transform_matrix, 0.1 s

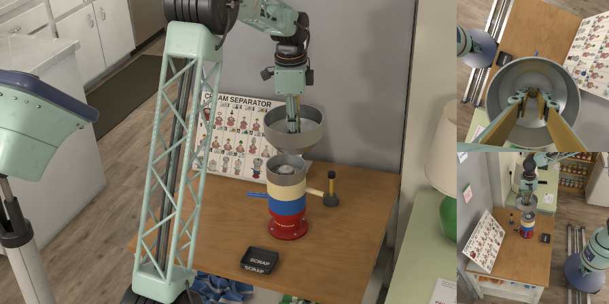R 655 -378 1084, 2 -2 -100, 97 -24 2, 23. Base. Camera -825 -172 1992, 84 0 -54, -6 -100 -8
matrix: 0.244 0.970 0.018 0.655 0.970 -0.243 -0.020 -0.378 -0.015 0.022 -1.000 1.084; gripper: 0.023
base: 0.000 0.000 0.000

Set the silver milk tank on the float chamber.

matrix: 0.243 0.970 0.001 0.639 0.970 -0.243 0.001 -0.349 0.001 0.001 -1.000 1.062; gripper: 0.014
